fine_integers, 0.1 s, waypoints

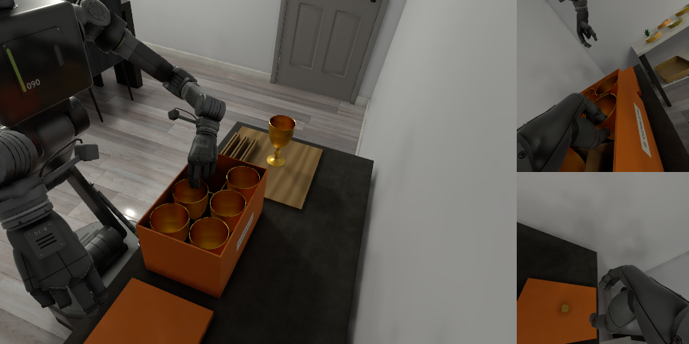R 579 -371 334, 0 0 -100, 94 -33 0, 52, tips 15 14 124, 24 80 125, 6 80 125, -10 40 66, -22 39 60. L 495 43 166, 13 -33 -93, -38 85 -36, 0, tips 14 -38 124, 23 -49 125, 7 -51 125, -10 -42 57, -20 -38 54. Base. Camera 887 -503 826, -27 69 -67, 90 43 9
57942,-37078,33425,25592,18193,32,5171,1526,1353,12429,2363,8001,12539,605,8047,12518,-966,4001,6626,-2150,3895,5970,49544,4261,16604,-6265,29691,-5547,0,1364,-3841,12377,2309,-4904,12505,677,-5114,12477,-975,-4231,5673,-2040,-3780,5385,0,0,0

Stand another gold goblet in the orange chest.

57948,-37044,33425,25628,18259,7,5176,1531,1390,12432,2374,7934,12540,601,8011,12529,-979,3983,6610,-2050,3900,5971,49544,4255,16600,-6366,29653,-5776,58,1264,-3841,12277,2409,-5704,12705,777,-5914,12477,-997,-4181,5683,-1974,-3776,5414,-13,-9,0
